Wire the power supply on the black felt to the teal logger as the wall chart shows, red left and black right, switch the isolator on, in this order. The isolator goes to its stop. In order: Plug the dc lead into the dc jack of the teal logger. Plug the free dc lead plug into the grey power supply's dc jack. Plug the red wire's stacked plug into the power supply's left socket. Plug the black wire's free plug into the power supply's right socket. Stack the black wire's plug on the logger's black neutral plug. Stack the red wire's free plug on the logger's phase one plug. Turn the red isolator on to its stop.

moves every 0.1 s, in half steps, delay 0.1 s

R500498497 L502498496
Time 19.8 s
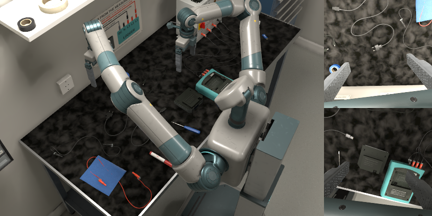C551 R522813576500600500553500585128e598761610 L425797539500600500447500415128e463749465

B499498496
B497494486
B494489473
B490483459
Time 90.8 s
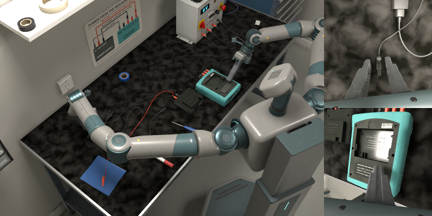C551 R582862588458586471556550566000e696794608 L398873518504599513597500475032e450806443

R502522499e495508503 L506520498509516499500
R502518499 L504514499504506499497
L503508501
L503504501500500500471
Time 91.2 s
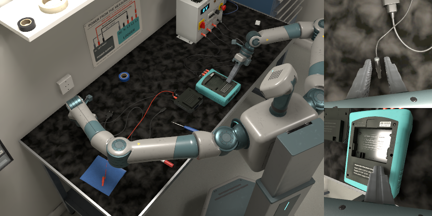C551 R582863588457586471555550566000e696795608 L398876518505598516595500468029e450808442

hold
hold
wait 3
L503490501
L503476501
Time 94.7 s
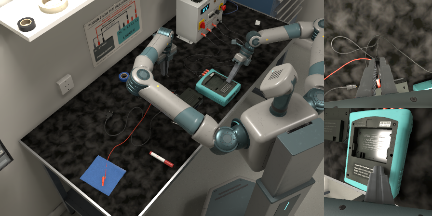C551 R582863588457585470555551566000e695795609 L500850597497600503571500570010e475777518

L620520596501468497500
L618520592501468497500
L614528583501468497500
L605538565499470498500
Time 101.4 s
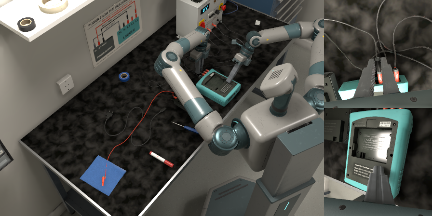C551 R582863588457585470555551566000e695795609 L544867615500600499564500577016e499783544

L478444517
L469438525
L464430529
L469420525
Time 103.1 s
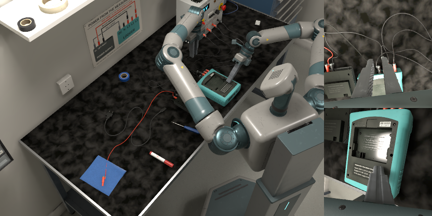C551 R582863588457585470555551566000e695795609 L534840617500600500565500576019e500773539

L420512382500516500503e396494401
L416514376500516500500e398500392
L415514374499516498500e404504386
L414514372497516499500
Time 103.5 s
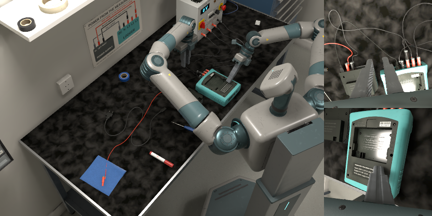C551 R582863588457585470555551566000e695795608 L520842596500600501572500569022e478772518

L414514372497516499504
L416514373497516499500
L416514373497518499500
L415514374498518501500
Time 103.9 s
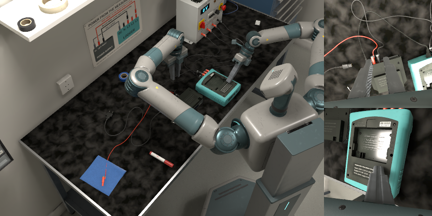C551 R582863588457585470555551566000e695795608 L505844575500600501578500562026e464775497

L414514372498516501504
L415514374498516501500e450540363
L416514373497516499500e459544362
L415512374497516499500e466550362
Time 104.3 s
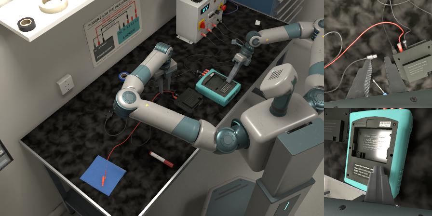C551 R582863588457585470555551566000e695795608 L491847554500600501584500554030e455782474

L415514374497516499504e474560362
L415514374498516501500e483564361
L418514375498516501500
L418514375498516501500
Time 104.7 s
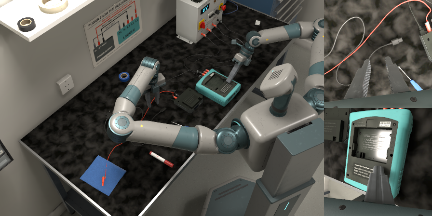C551 R582863588457586470555551566000e695795609 L476849533500600501589500546034e451793449

L416514376498516501504
L415514374498518501500
L415512374498518501500
L415512374498516501500
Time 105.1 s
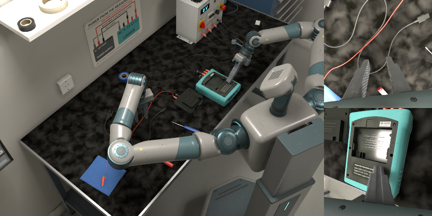C551 R582863588458586470555550566000e695795609 L464851515500600501592499538038e452804433

L415512374498516501504
L416514373498516501500
L415514374497516502500
L419514376497516502500
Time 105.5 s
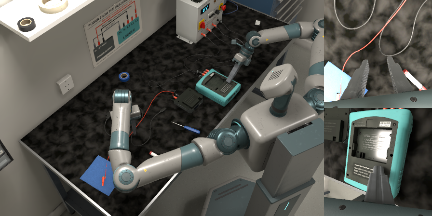C551 R582863588458586470555550566000e695795609 L448854491500600502596499528042e459820411

L421512380497514502504e540536433
L422512381498514501500e541522435
L420514382498516501500e540508438
L424522388498516501500e540494440
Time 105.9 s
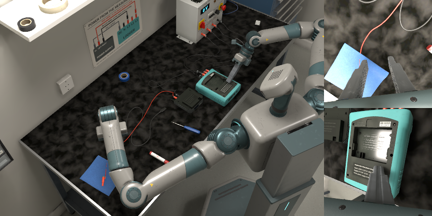C551 R582863588458586470555550566000e695795609 L434857472500600501598499519046e466826400

L430530398498516501504e537476444
L442540416498516501500e537468447
L453546433498514504500e529464460
L466540453498512504500e524464467
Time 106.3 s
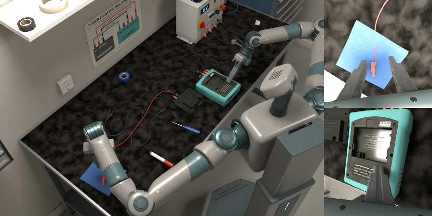C551 R582863588458586471555550566000e695795609 L423863455501600501600499510050e472822391

L479530468499508503500e514472481
L488516482
hold
hold
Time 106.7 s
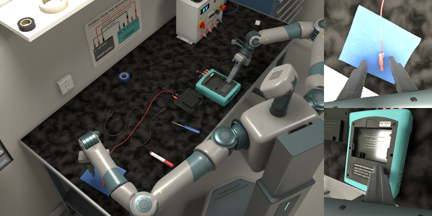C551 R582863588458586470555550566000e695795609 L419868450500600501600500505050e474818388

hold
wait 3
L504498502
L505496504
hold
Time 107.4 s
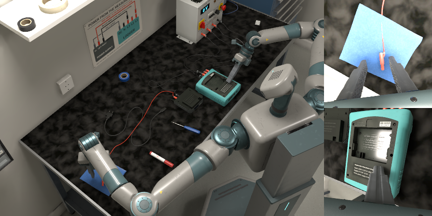C551 R582863588458586470555550566000e695795609 L419868450500600501600500505050e475818388

hold
hold
L503500501500500500494
L504506499500502500500
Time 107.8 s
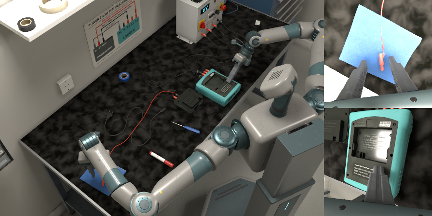C551 R582863588458586470555550566000e695795609 L419868450500600501600500505045e475818388

L507516500498504501487
L510528501497506499500
L513538501497506499500
L510540501499506498500
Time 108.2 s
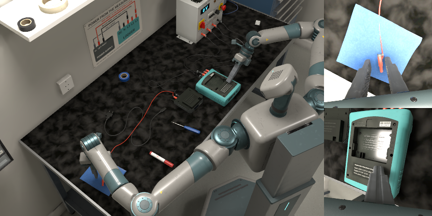C551 R582863588458586470555550566000e695795609 L420872450500600500600500502032e475818387

L508536502
L506526501
L503516501501500502497
L503508501501500502497
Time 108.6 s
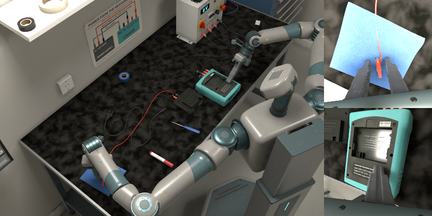C551 R582863588458586470555550566000e695795609 L421877450500600499600500501029e476818386

hold
L503500501500500500500
hold
L502498499500500500471
hold
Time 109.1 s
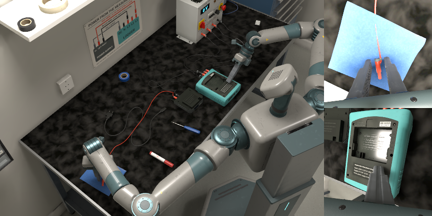C551 R582863588458586470555550566000e695795609 L421878450500600500600500501016e476818386

hold
hold
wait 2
L501488502
L502476503
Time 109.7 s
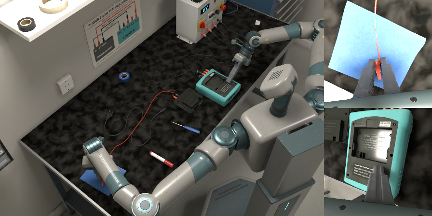C551 R582863588458586470555550566000e695795609 L421878450500600500600500501015e476818386

L505454508e491502511
L512432514500498500500e489488509
Re497506502 L520406527500496500500e485466517
L532392541499494498500e480446525
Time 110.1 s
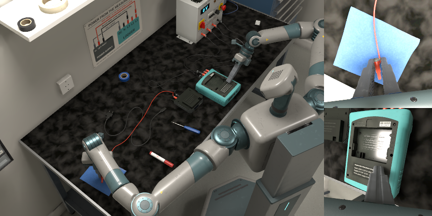C551 R582863588458586470555550566000e695795609 L422868452500600500600500502015e475816387

L541392562497492499500e474438534
L546404580499492498500e470440541
L550432601500492500500
L551458617502492499500
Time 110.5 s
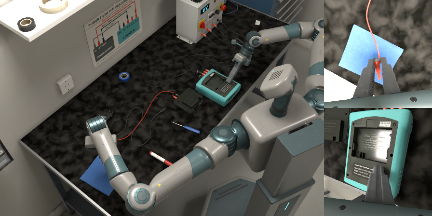C551 R582863588457586470555550566000e695795609 L429851464500600499600500506015e470807394

L552480631500492500500
L552492638499492498500
L553496642500492500500
L555498641502492499500
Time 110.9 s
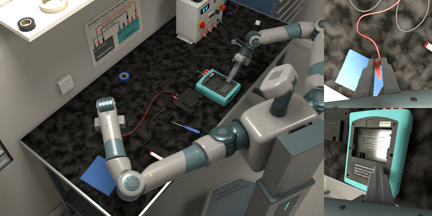C551 R582863588458586470555550566000e695795609 L438849487500600499599500511015e460810410

L555498641502492499500
L555498641502490499500
L554498644500490500500
L554498644500492500500e466522649
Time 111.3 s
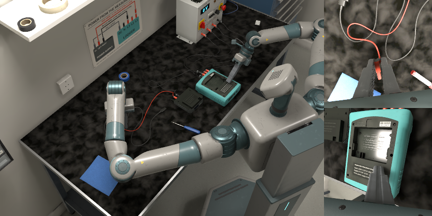C551 R582863588458586470555550566000e695795609 L447849510500600499599500517015e451815433

Re497506502 L554498644500492500500e478500644
Re497504502 L553498642501492502500e487476633
L555498641501492502500e496454625
L555498641501492502500e502452623
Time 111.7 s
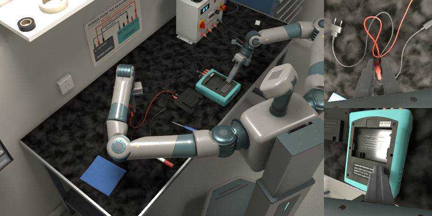C551 R582863588458586470555550566000e695794608 L454849531501600499598500521015e448815452

L553498642503492501500e510444625
L553498642503490501500e517454628
L555498641503490501500e525464632
L561498637503490501500
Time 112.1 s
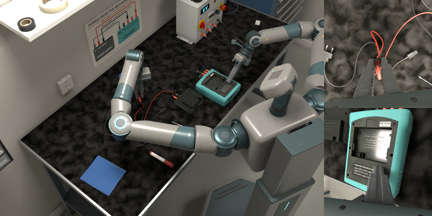C551 R582863588458586470555550566000e695794608 L464849558501600499596500526015e451805478

L571502630503492501500
L582504621501492502500
L597508611501492502500
L607508604500492500500
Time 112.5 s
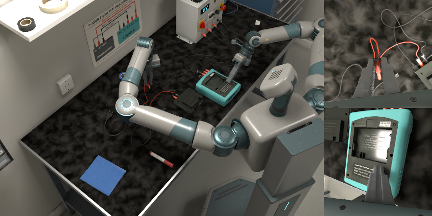C551 R582863588458586470555551566000e695794608 L477850579500600499595500531015e457803500

L614510600502492499500
L615510599502492499500
L615510599503492501500
L617508598503492501500
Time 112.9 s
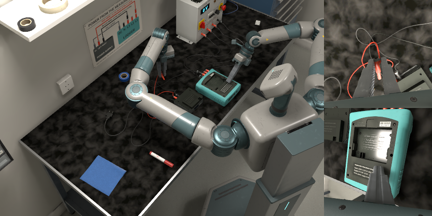C551 R582863588457585470555551566000e695794608 L496851596500600499593500536015e468803519

L617508598502490499500
L614508597500490500500
L614510597500490500500
L614510597503492501500
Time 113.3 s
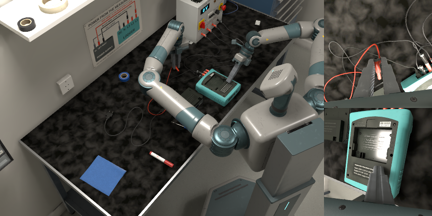C551 R582863588457585470555551566000e695794608 L516853612501600498591500541015e483802536

L614510597503492501500
L613512596503492501500
L607520583503492501500
L595532564503492501500
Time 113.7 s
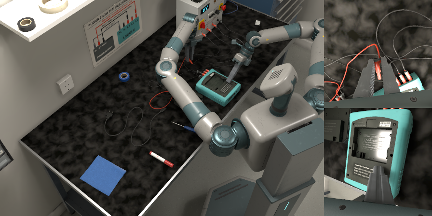C551 R582863588457585470555551566000e695794608 L535855628501600498589500545015e504802551

L576548536503492501500
L558560512503492501500
L541562492
L527554487
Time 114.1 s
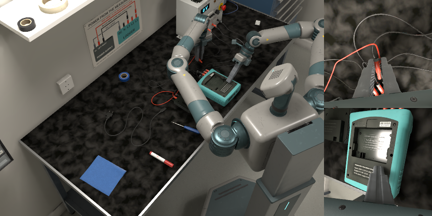C551 R582863588457585470555551566000e695794608 L546864632500600500587500549015e511806556

L516538487499498498500
L509524489
L504512495
hold
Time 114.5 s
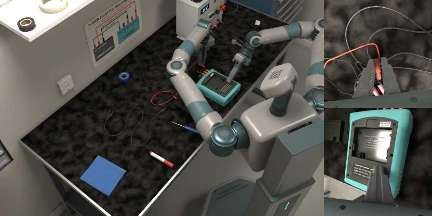C551 R582863588457585470555551566000e695794608 L549869631500600499587500550015e510810555

hold
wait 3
L498500497
L497500495
hold
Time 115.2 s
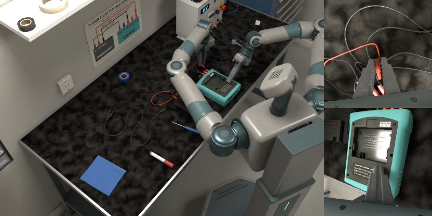C551 R582863588457585470555551566000e695794608 L549870631500600499587500550015e510810555

hold
hold
L498500494501500502500
L498500489504500502500
L496500483
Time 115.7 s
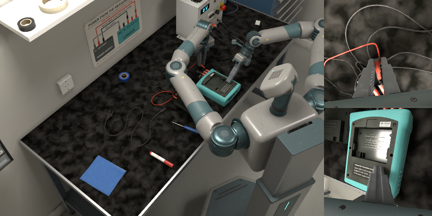C551 R582863588457585470555551566000e695794608 L548870630500600500587500550015e509810555

L498500482504500502500
L501500483
L506500484
L509498489
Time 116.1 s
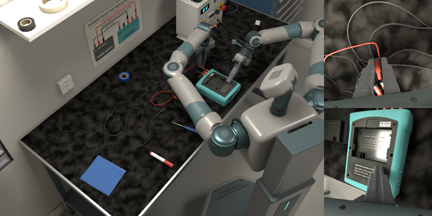C551 R582863588457585470555551566000e695794608 L548870627499600502587500550015e506810553

L510498493
L509498499
L507500500500498500500
L503500498499486498500
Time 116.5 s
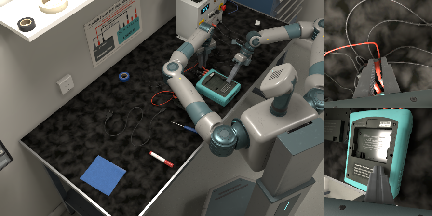C551 R582863588457585470555551566000e695794608 L550870627499600502587500550015e506810553

L497500495500472500500
L492500488500456500500
L490498485502450499500
L492498484502460499500
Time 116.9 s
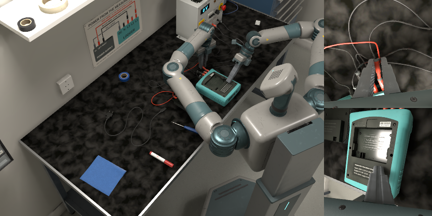C551 R582863588457585470555551566000e695794608 L549870626498600501577501564015e505810553

L496498486499476498500
hold
L501500494
hold
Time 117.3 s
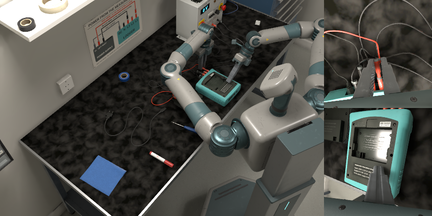C551 R582863588457585470555551566000e695794608 L548870624499600501567500575015e504810552

L502500496500500500500
hold
hold
hold
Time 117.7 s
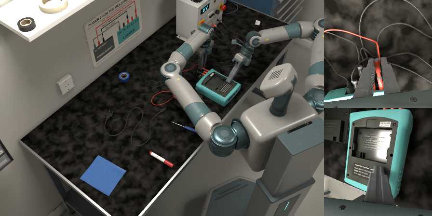C551 R582863588457585470555551566000e695794608 L548870624498600502566500575015e503810552

L506500491
L515500486
L521500481
L521500481
L518500483
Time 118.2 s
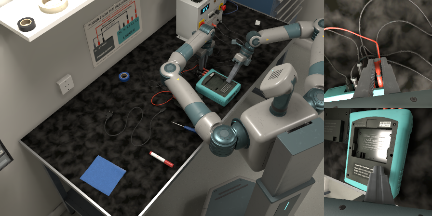C551 R582863588457585470555551566000e695794608 L550870623498600502566500575015e503810552

L515500486
hold
hold
L504500495
L500500500
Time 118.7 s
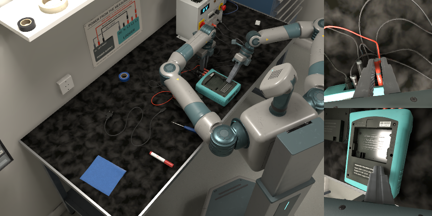C551 R582863588457585470555551566000e695794608 L551870622498600503566500575015e503810551

L498500501
hold
hold
hold
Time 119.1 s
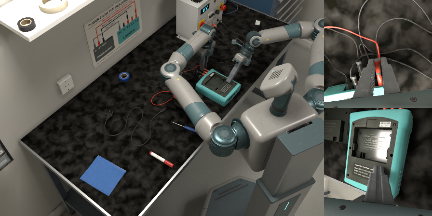C551 R582863588457585470555551566000e695794608 L551870622499600501566500575015e503810552

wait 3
R502518499501500497510 L497498499500500500506
R502518499501500497507
L499498498
hold
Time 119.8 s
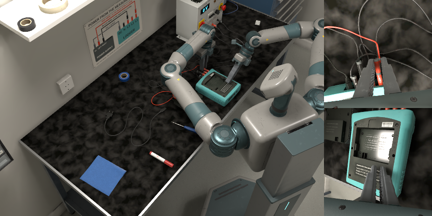C551 R582863588457585470555551566002e695795608 L551870622499600501566500575016e503810552

R503520501503500498506 L499498498501502502510
R503514501 L499492498500502500504
R503508501503500498507 L498480501500500500496
R504494502 L497464502
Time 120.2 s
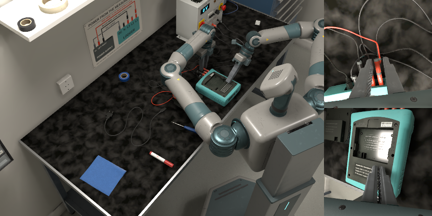C551 R582863588457585470555551566006e695794608 L550869622499600501567500574020e503809552

R506478506503500498505 L493450507500500500503
R505458511 L477444513
R501442516506502501500 L460444512500500500510
R495442539512506504500 L440446496
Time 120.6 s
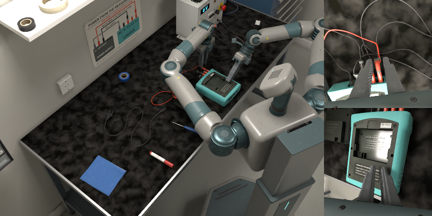C551 R583859590457585471555551566012e696792608 L548862624499600501567500574034e504804552

R490454569522510507505e511474491 L427450476500500500514
R487470607532516512500e515482490 L421450449
R485482637539518515503e519492492 L420446426499500498515
R485490656544520519500e518504495 L422444410e413468430
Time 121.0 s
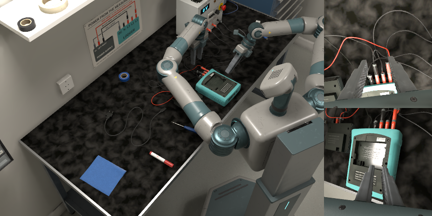C551 R581852602452586484557545569020e699789606 L537853620499600501567500574061e494800545

R485488663546520520503e515508497 L424444406499500498513e417450421
R485488666549518520500e512514500 L426446410e427450421
R486488665549516520503e507520503 L432450415497500499504
R486488665550516522500e503526505 L446460433
